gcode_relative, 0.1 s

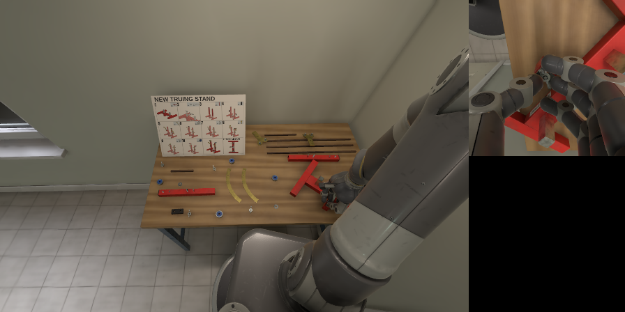R 387 -151 78, 0 0 -100, 99 16 0, 9, tips 0 -17 176, 30 2 172, 0 15 178, -30 2 172. Base. Camera 10 172 860, 54 12 -83, 22 -98 0

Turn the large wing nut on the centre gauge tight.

G91 G1 X-0.3 Y0.1 Z-3.1 A0.0 B0.0 C0.0 S8.8
